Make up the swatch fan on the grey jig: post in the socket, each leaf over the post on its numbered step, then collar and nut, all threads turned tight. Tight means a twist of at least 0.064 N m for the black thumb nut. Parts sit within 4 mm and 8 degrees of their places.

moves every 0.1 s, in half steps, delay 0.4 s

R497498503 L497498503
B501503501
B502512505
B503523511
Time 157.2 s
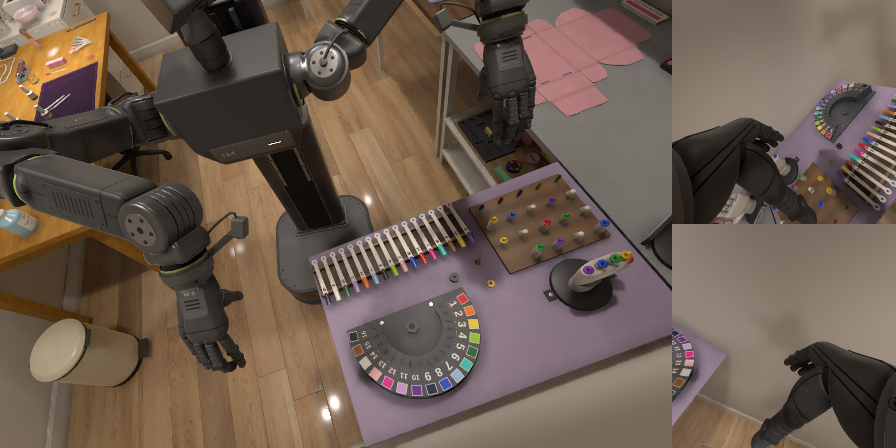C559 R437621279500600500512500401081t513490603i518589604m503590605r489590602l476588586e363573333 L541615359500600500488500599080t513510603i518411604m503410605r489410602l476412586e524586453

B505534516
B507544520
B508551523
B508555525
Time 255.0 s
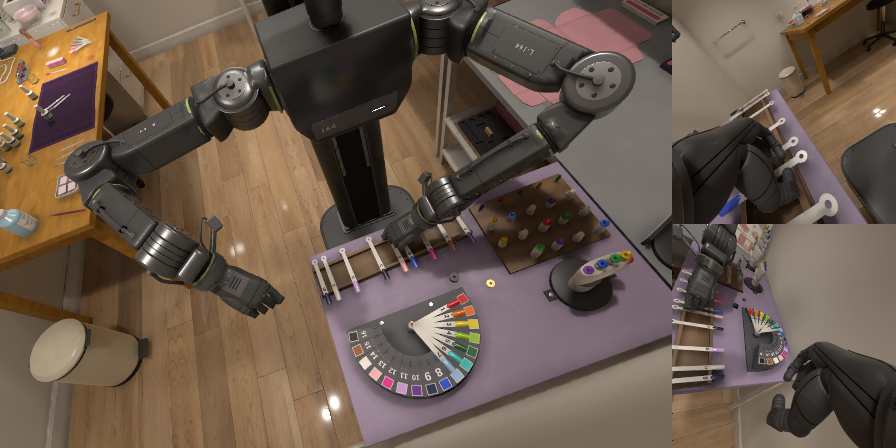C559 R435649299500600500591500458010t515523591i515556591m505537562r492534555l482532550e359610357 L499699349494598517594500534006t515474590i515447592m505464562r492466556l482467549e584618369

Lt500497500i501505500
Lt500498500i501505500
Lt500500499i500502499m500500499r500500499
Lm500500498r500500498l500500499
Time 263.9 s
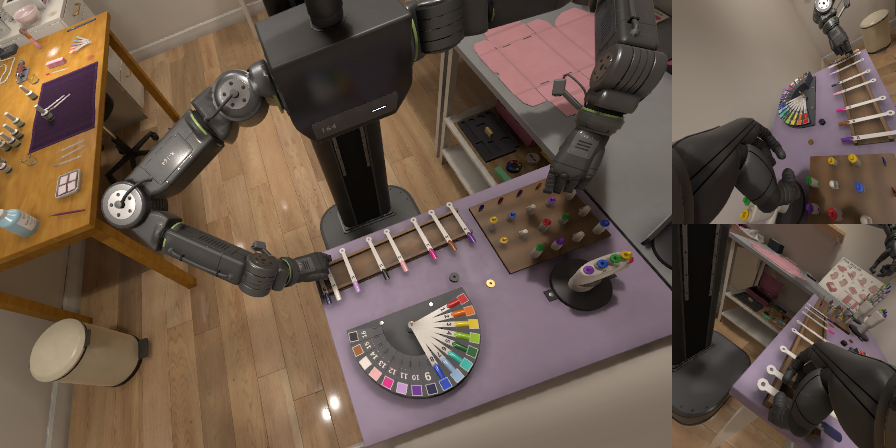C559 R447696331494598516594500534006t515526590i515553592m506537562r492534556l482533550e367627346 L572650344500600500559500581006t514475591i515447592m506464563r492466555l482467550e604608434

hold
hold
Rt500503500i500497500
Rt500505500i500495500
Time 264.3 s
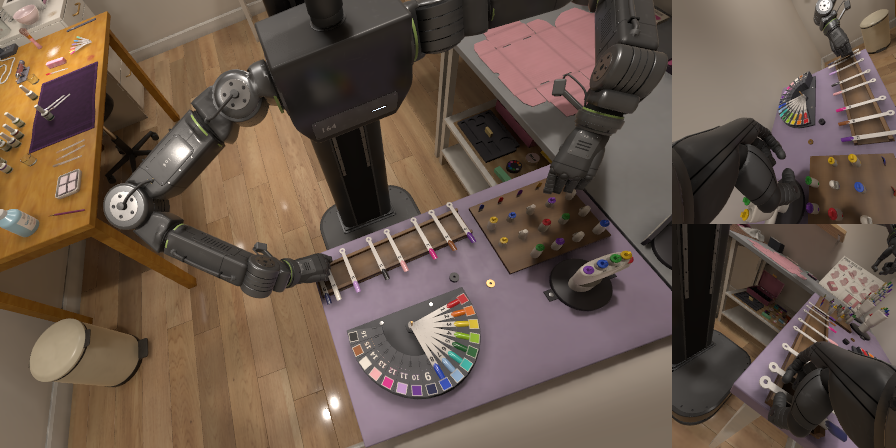C559 R447699331494598516594500535006t515526590i515553592m506537562r492534556l482533550e368629345 L572650344500600500559500581006t514475591i515447592m506464563r492466555l482467550e604608434

Ri501495500
Ri501495500
Rt500502501i501495500
Rt500499500i500498499
Rt500500498m500500498r500500498l501500499
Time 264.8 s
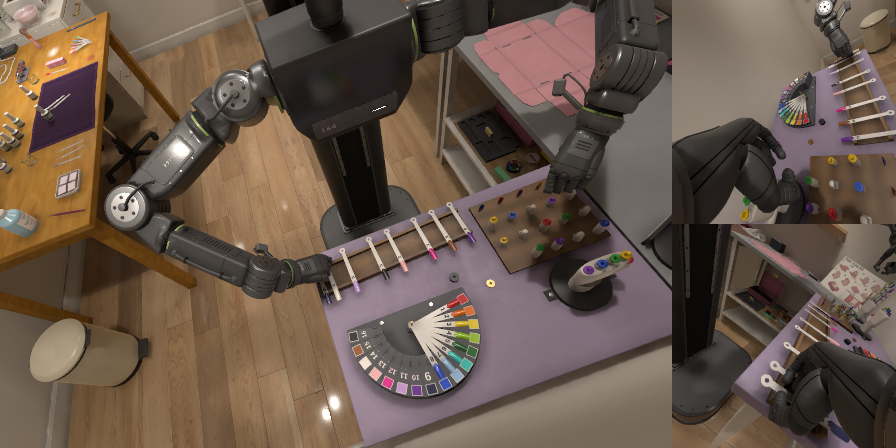C559 R447699331494598516594500535003t515528590i515551592m506537562r492534556l482533550e368629345 L572650344500600500559500581006t514475591i515447592m506464563r492466555l482467550e604608434

R500494502t500503498i500497498l501500498
R500488502m500500497r500500498
R500484502r500500498
R500484502l500501499
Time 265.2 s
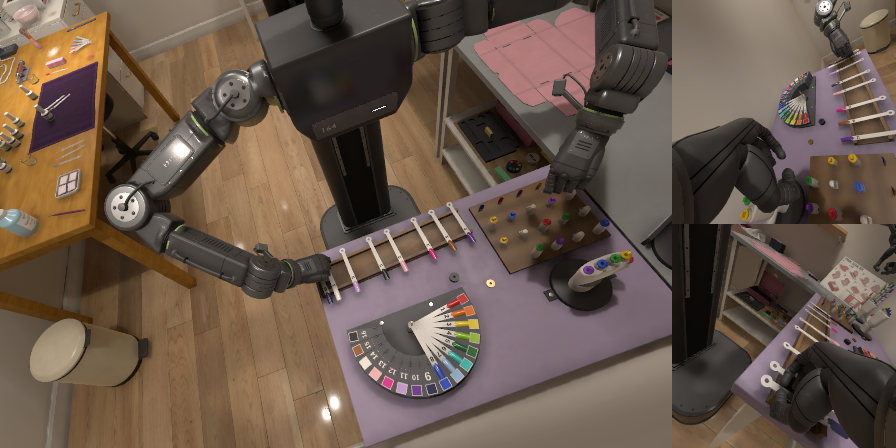C559 R447699331494598516594500535000t514529591i516547593m506537562r492534556l482533550e368629345 L572650344500600500559500581006t514475591i515447592m506464563r492466555l482467550e604608434

R500488502t501503499
hold
hold
hold
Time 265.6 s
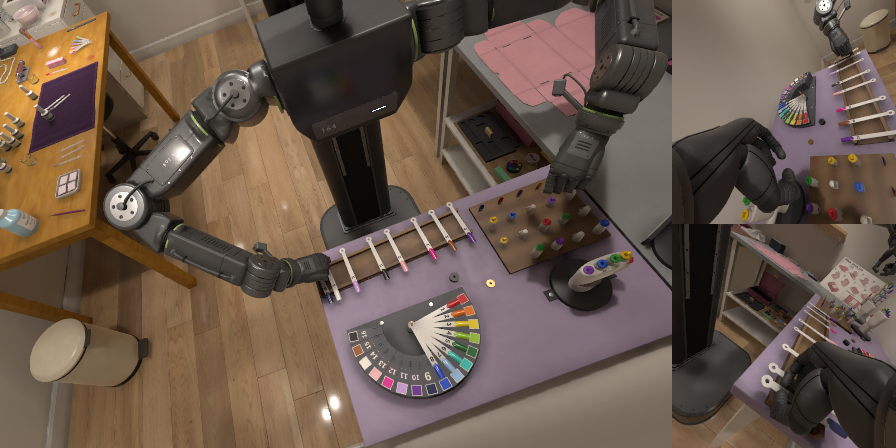C559 R447697331494598516594500535000t514529591i515547592m506537559r492534553l482533548e368628346 L572650344500600500559500581006t514475591i515447592m506464563r492466555l482467550e604608434

R500490500
R500476500
R503454497
R513438491500502500500
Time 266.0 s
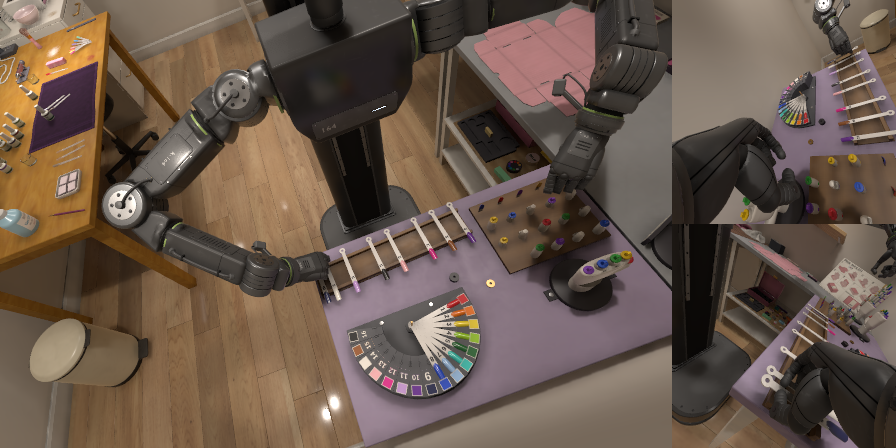C559 R447696331494598516594500535000t515529591i515547592m506537559r492534552l482534547e368628346 L572650344500600500559500581006t514475591i515447592m506464563r492466555l482467550e604608434

R541440469500504500500e523492469
R572452446498506501500
R595474427498508501500 L500500500
R608488418496510501500
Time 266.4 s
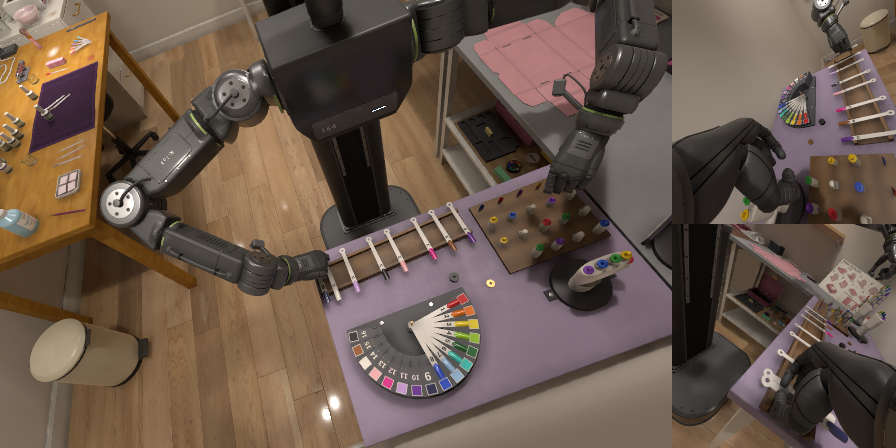C559 R447691330494598516594500535000t515529591i515547592m506537559r492534552l482534547e367626346 L572650344500600500559500581006t514475591i515447592m506464563r492466555l482467550e604608434

R613496415496510501500
R615498414496510501500
R615498414496510501500
R613498413494510500500e620510442
